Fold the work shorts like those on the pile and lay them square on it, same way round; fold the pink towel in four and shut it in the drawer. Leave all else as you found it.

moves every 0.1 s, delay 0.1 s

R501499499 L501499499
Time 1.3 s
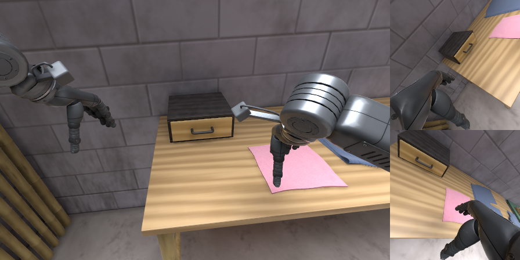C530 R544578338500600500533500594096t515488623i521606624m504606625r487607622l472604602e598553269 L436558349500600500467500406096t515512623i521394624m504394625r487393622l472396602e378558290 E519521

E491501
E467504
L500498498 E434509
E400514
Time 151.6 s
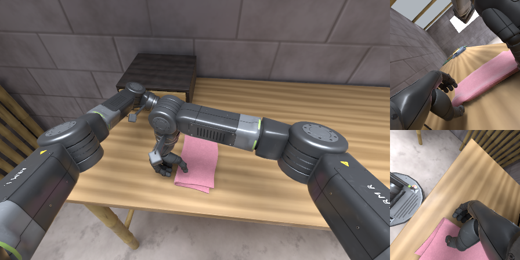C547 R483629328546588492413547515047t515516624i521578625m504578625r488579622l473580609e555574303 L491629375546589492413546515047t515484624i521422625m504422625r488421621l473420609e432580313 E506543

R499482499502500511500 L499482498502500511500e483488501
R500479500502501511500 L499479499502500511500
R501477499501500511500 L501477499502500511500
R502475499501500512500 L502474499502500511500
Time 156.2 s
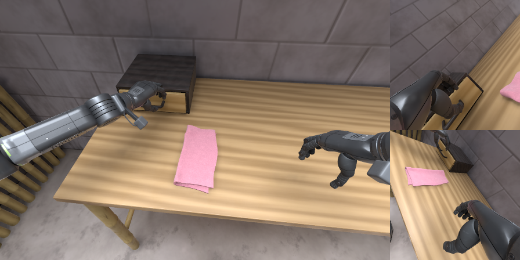C547 R576599310500600500461500592072t515503624i521590625m504591625r488591622l473591609e635557227 L466607386523581554456558432033t515477624i521429626m504429626r488429621l473427609e386582290 E506543

R504499499 L490505504504486496500
L490506504504486496500
L491506504503487496500
L492505503503488497500
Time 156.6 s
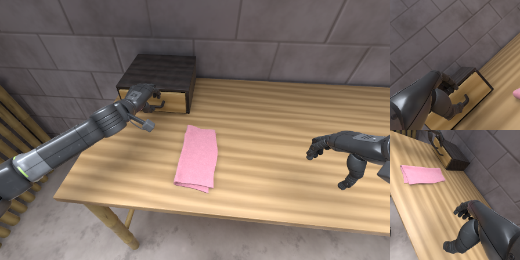C547 R577599310500600500463500593072t515503624i521590625m504591625r488591622l473591609e635556226 L462610388517577562473564428033t515477624i521429626m504429626r488429621l473427609e390594286 E506543

L492506502503489497500
L493506502503489497500e510516496
L494506502502490497500e510514497
L495506502502492498500e510513497
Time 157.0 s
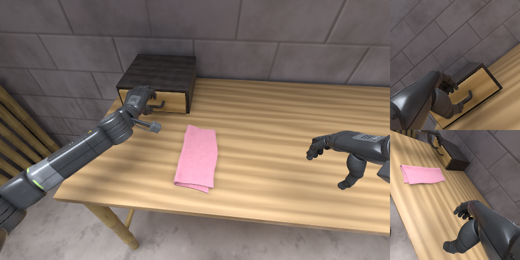C547 R577599310500600500463500593072t515503624i521590625m504591625r488591622l473591609e635556226 L458612390510574566487567427033t515477624i521429626m504429626r488429621l473427609e394600284 E506543

L496505502502494498500e508511497
Le504506499
hold
hold
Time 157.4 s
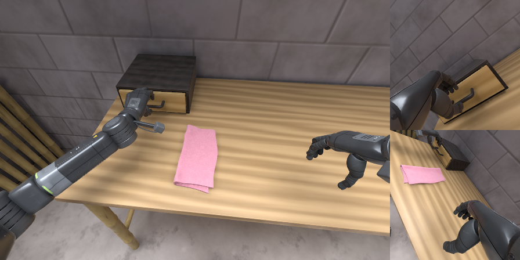C547 R577599310500600500463500593072t515503624i521590625m504591625r488591622l473591609e635556226 L457613390508573568492568427033t515477624i521429626m504429626r488429621l473427609e396603283 E506543

L500499499
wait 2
R498500500 L500500500
R498500501
L500500500
R499499500
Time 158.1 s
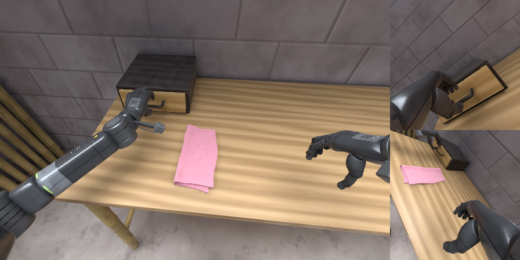C547 R577599310500600500463500593072t515503624i521590625m504591625r488591622l473591609e635557227 L458613390508573568492568427033t515477624i521429626m504429626r488429621l473427609e396603284 E506543

hold
hold
L500502502
L500504504
L500506506
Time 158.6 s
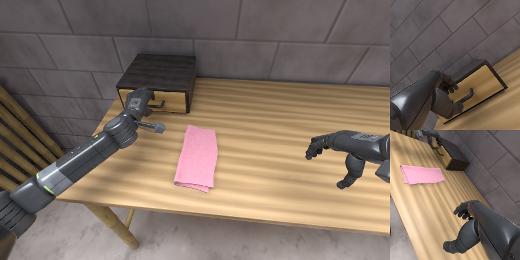C547 R577599310500600500463500593072t515503624i521590625m504591625r488591622l473591609e635557227 L458615391508573568492568427033t515477624i521429626m504429626r488429621l473427609e397604284 E506543

L500507507
L500509508
L501509508
L500509509
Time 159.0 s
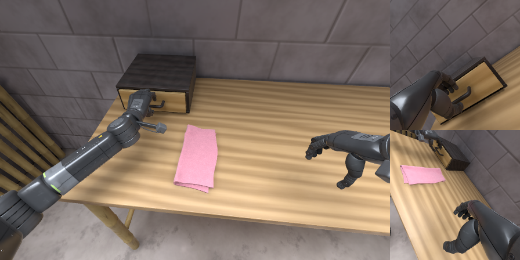C547 R576599310500600500463500593072t515503624i521590625m504591625r488591622l473591609e635557227 L458618394508573568492568427033t515477624i521429626m504429626r488429621l473427609e399605285 E506543

L501509509
L500509508
L500508507
L500506506
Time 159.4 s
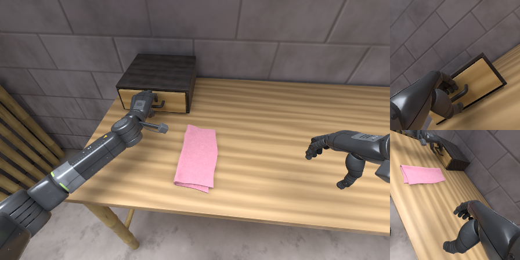C547 R576599310500600500463500593072t515503624i521590625m504591625r488591622l473591609e635557227 L458622398508573568492568427033t515477624i521429626m504429626r488429621l473427609e402607286 E506543

L500505505
L499502503
hold
Lm500499500
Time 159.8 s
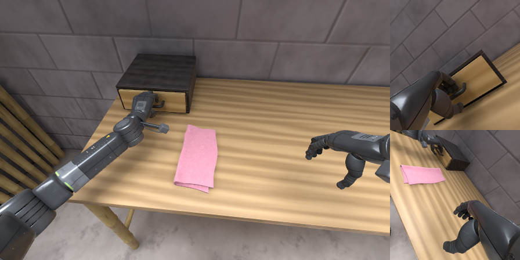C547 R576599310500600500463500593072t515503624i521590625m504591625r488591622l473591609e635557227 L459623399508573568492568428032t515477624i521429626m504431625r488429621l473427609e404607286 E506543

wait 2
Lm500498500
hold
L499499501
hold
Lm500497500
hold
Lm500496501
hold
Lt500495500i500506500m500502501r500505500l500505500
Lm500503501
Li500506500m500504500r500505500l500505500
Lt500496500i500506500m500505500r500505500l500505500
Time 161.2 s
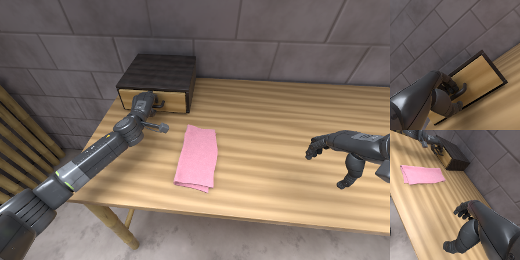C547 R576599310500600500463500593072t515503624i521590625m504591625r488591622l473591609e635557227 L458623400508573568492568428024t515473624i521435626m504433625r488434621l473432609e404607287 E506543

Lt500496500i500506500m500505500r500505500l500505500
Lt500496500i500506500m500505500r500505500l500505500
Lt500496500i500506500m500505500r500505500l500505500
Lt500496500i500506500m500505500r500505500l500505500
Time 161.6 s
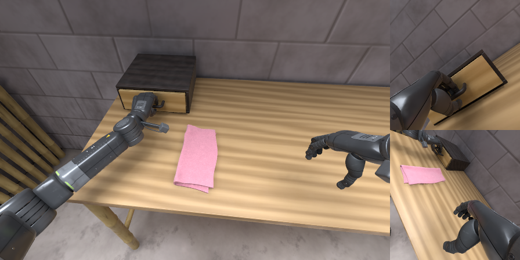C547 R576599310500600500463500593072t515503624i521590625m504591625r488591622l473591609e635557227 L459623399508573568492568427013t515468624i521442626m504439625r488440622l472438609e404607287 E506543

Lt500496500i500506500m500505500r500505500l500505500
Lt499496500i500506499m500505500r500505500l500505500
Lt499496500m500505500r500505500l500505500
Lt500496500i500502499m500505500r500505500l500505500
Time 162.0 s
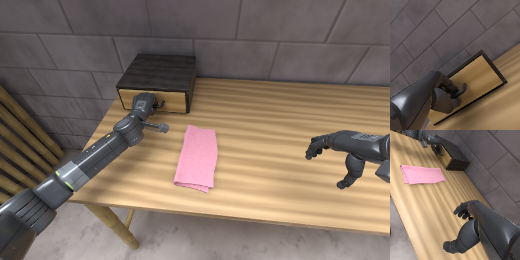C547 R576599310500600500463500593072t515503624i521590625m504591625r488591622l473591609e635557227 L459623400508573568492568428003t515464624i521447626m504445625r488446622l472444609e404607287 E506543

Lt501493498i500505498m500501499r500506500l500502500
Lt503478491i499513495m500504497r500504499l501502499
Lt505464481i498520491m500507495r501506497l501504499
Lt506462477i497522488m500509495r501507497
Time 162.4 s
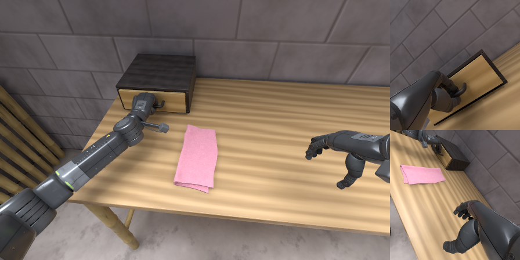C547 R576599310500600500463500593072t515503624i521590625m504591625r488591622l473591609e635557227 L458624400508573568491568427000t515460624i522449625m504450623r488449622l472445610e404607286 E506543

Lt505463478i497523488r501506497l501504499
Lm501505498l502506498
hold
hold
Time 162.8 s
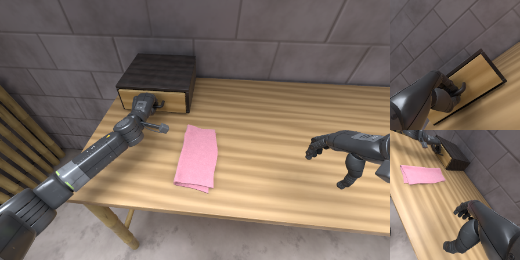C547 R576599310500600500463500593072t515503624i521590625m504591625r488591622l473591609e635557226 L459624399508573568491568427000t515459623i521450625m504452622r488451621l472444610e404607286 E506543

hold
hold
L499496495
L499496492
L499497490
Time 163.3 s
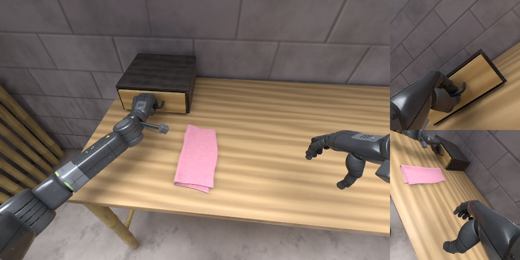C547 R576599310500600500463500593072t515503624i521590625m504591625r488591622l473591609e635557226 L458624398508573568491568427000t515459623i521450625m505452623r488451621l472445610e403607285 E506543

L498497489
L498497488t505464479m500503498l503506498
L498497487
L498497486
